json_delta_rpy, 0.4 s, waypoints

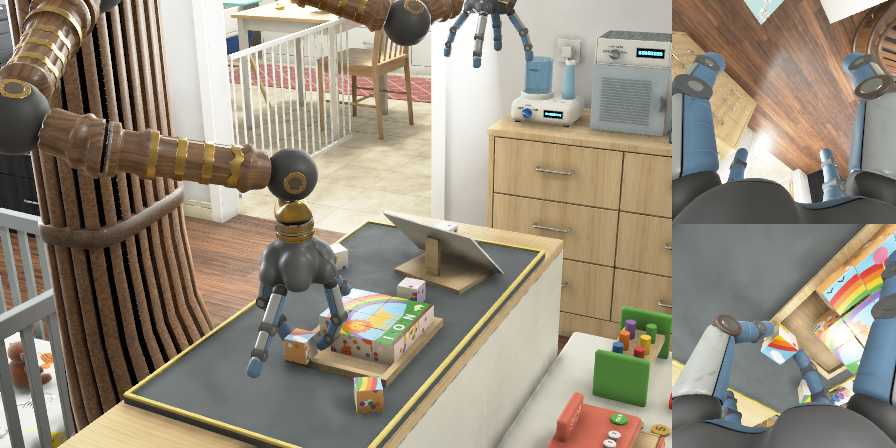R 576 -442 63, 0 3 -100, 99 -10 0, 47, tips 0 -33 179, 145 0 159, 0 34 179, -145 0 158. L 574 755 290, 0 0 -100, 0 -100 0, 195, tips 0 110 179, 110 0 179, 0 -110 179, -110 0 179. Base. Camera 1180 -1656 801, -38 85 -37, 92 39 -4

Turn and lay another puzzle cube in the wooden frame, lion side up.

{"right": {"position": {"x": -1.3, "y": -7.4, "z": 5.0}, "rotation": {"roll": -1.3, "pitch": 0.4, "yaw": 0.0}, "grip": 0.19, "thumb": {"thumb_x": 0.0, "thumb_y": 5.5, "thumb_z": 0.0}, "index": {"index_x": -0.9, "index_y": 0.0, "index_z": 0.5}, "middle": {"middle_x": 0.0, "middle_y": -6.2, "middle_z": -1.4}, "ring": {"ring_x": 1.1, "ring_y": 0.0, "ring_z": 0.5}}, "left": {"position": {"x": 0.1, "y": 0.2, "z": -0.3}, "rotation": {"roll": 0.0, "pitch": 0.1, "yaw": 0.0}}, "base": {"forward": 0.0, "left": 0.1, "turn_left": 0.0}}
